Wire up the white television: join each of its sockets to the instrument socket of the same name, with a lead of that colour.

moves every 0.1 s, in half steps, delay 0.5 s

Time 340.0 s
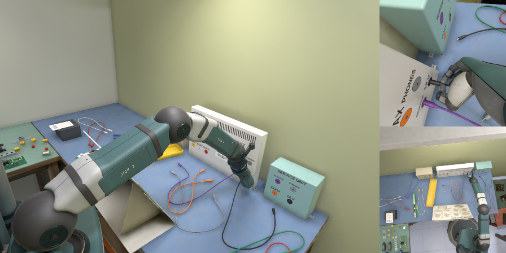C525 R568665469505561579549567445000t517536605i519557607m507543568e492568394

R496488482
hold
Ri500499500
hold
hold
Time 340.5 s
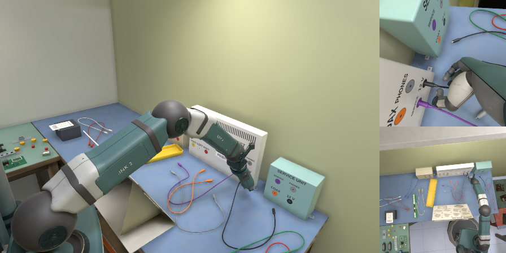C525 R567662464507561579548568444013t517527606i517567607m506543574e491562391

R493482487500502500500
R485464473
R486458466500498497500
R493464464499494492500
R510486462498488486500
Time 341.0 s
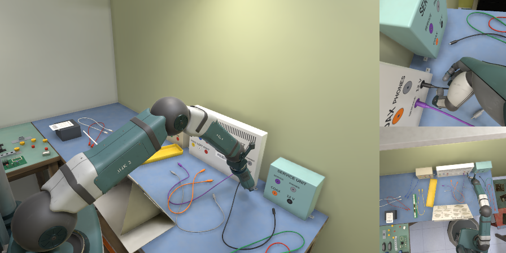C525 R566661463507561579548567444012t518528606i517566607m506544574e491560390

R525508459496482479500
R532522459494478475500
R536526457493478474500
R538526459494480472500
R538526459493482474500
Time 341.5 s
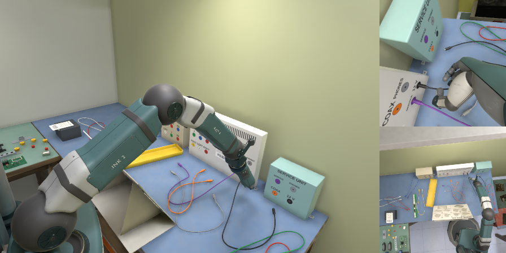C525 R565653454507561579554564446012t518528606i517566607m506544574e488550384

R538526459491482473500
R535526459490482471500
R535526459488482473500
R535526459485484473500
R537528460487484472500
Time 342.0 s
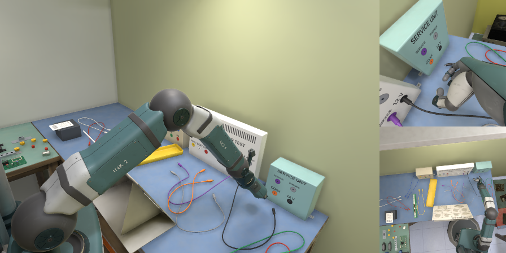C525 R574660443507564576578544455012t518528606i517566607m506544574e493554380

R535532462485486473500
R533536465486488476500
R525538471489490479500
R515526481493494487500
hold
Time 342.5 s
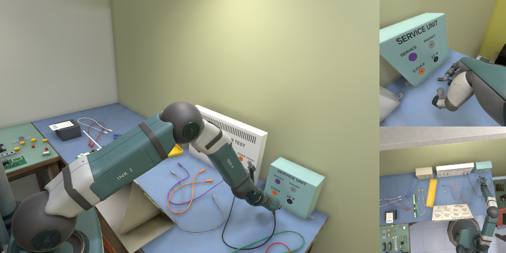C525 R584668432513571570593517466012t518528606i517566607m506544574e500560377

hold
hold
R504502508493494502500
R509502517485488503500
R513504526479484504500
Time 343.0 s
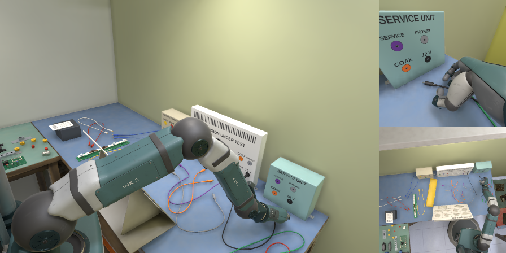C525 R590675426518574564596500473012t518528606i517566607m506544574e504567375

R515504527476480504500
R513506526476480504500
R513508523479482504500
R510512516485486503500
R505516509492492501500
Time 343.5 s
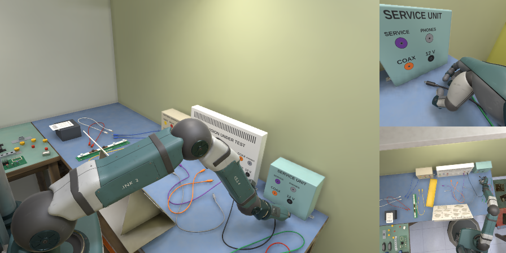C525 R591676429512581558598499480012t518528606i517566607m506544574e504569376

R502518504497496500500
R502516501
hold
R500502500500500500500
hold
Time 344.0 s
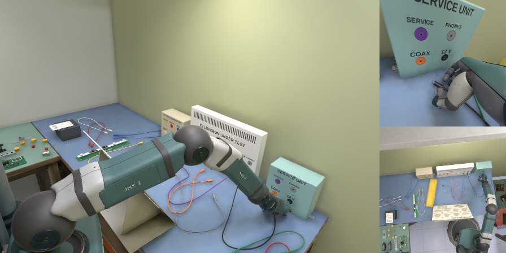C525 R594679434502590544600500495012t518528606i517566607m506544574e505575379

hold
R498500499t500504500i501495500
R497500500
R497500500
R496500502t500502500i500495500
hold
R497500500t499498500i500495500
R497500500t500496500i501495500
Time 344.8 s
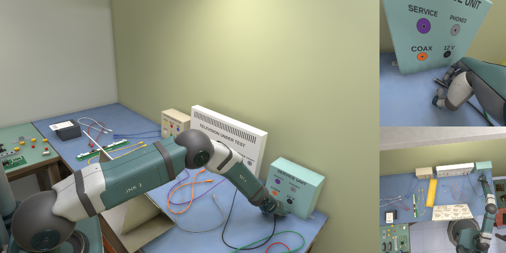C525 R594681434502590544600500495009t518530606i518564607m506544574e506576379

Ri501495500
R500500500508506499500i500495500
R503500500516514500500t500500501i499500500
R504500498520518498500t500502500i500500499m500500499
R502502497524518496500i500500499m500500498
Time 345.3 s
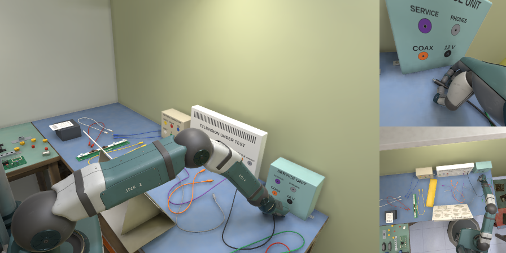C525 R593681434502590544600500495004t517532606i518558608m506544574e505576379

R503502500527518495500t500502499m500500497
R503502500527518495500
R504500498525514494500i500499500
R504502498519512495500m500500499
R501504498512506497500
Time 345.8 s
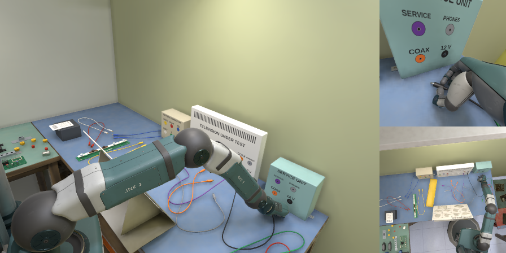C525 R593681434508584554599500485004t518530606i519554607m506544573e506576379

R500506500t500501500
R500506500500500500500
hold
Ri500499500
hold
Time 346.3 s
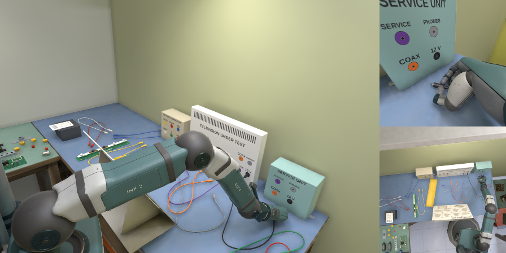C525 R595681435520570569596501472003t518531606i519554607m506544571e506579379

Rt499502500i500498500
Rt500505498i501495497m500500499
Rt501510496i502491495m500500497
Rt500511495i502489494
Rt500511494i502488493m500500497
Rt500511494m500500497
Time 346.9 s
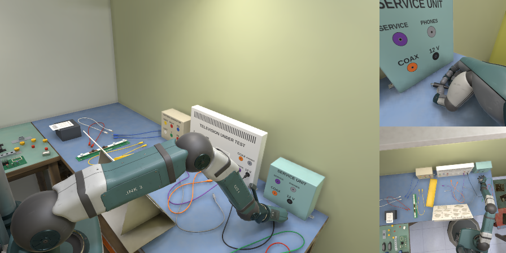C525 R595681435520569569596500471002t518532606i519554607m506544570e506579379

R502502501t500512494m500500497
R500490500
R500474500m500501498
R500458497502502504500
R499452494504506508500
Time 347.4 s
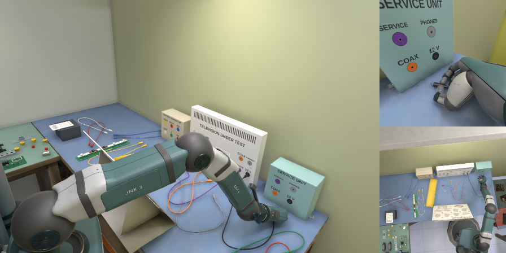C525 R595681435520569569596500471000t519534607i520554608m506544567e506579379

R500462490508512516500
R500476484510516523500
R501484483512520527500
R499488482512522527500t501510495i501488493m500500499
R499490482512522527500t500506496i500492495
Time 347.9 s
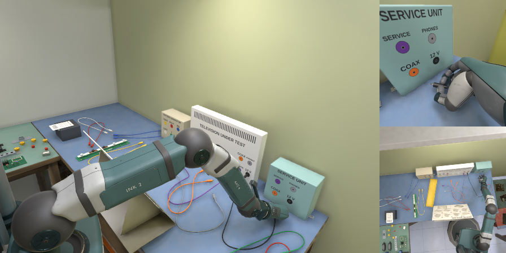C525 R595675434520569570595503470001t518534607i520554609m506545564e505572378

R499488482510522526500t500505497i500493496
R499488482510524526500
R499490482510524526500
R504492485507522523500
R507496491505520522500
